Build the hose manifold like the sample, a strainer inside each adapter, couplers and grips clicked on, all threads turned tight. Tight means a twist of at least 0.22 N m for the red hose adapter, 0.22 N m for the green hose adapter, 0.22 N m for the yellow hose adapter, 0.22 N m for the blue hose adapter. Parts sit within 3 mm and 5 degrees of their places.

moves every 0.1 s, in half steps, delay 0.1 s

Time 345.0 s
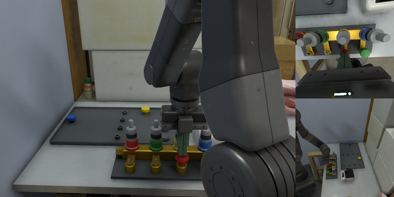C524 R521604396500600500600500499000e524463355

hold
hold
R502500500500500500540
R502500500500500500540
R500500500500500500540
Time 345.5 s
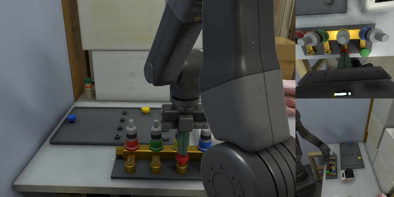C524 R521604396500600500600500499000e525462354

R500500500500500500540
R500500500500500500540
R500500498500500500529
hold
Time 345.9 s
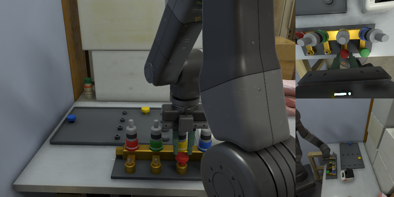C524 R521604396500600500600500499036e525463355

hold
R500504500
R500514500
R502520500
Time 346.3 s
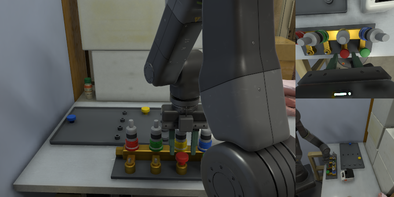C524 R521604396500600500600500499044e524463355

R502520500
R500514500
R500506500
hold
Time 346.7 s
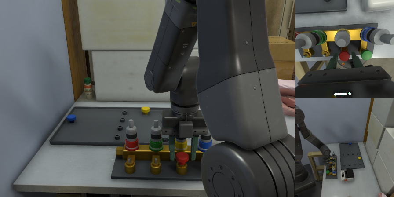C524 R521608396500600500600500499044e522464360

hold
R500500498500500500460
R500500498500500500460
R500500500500500500460
hold
R500500500500500500460
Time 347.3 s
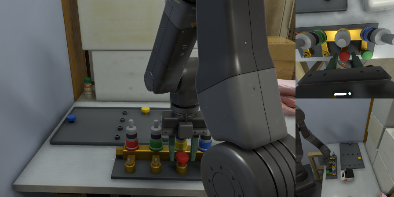C524 R521608396500600500600500499040e522465360

hold
hold
R502498500
R502496500
R502494500
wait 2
R502494500500500500513
hold
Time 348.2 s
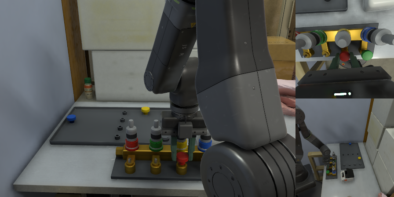C524 R521608396500600500600500499031e522465360

hold
hold
R500488500
R500462500
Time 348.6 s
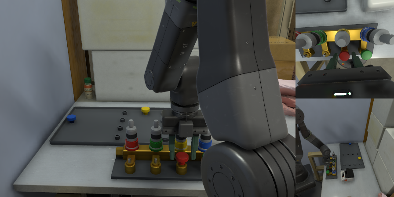C524 R521608396500600500600500499044e522464359

R500432500
R498410502
R496398513
R493398528
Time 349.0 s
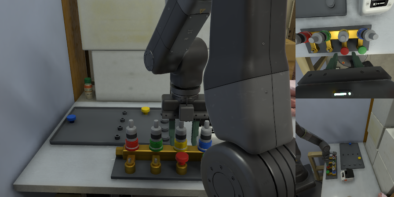C524 R521594397500600500600500499044e530460344

R488410549
R480434572
R473460590500498500500
R471488600
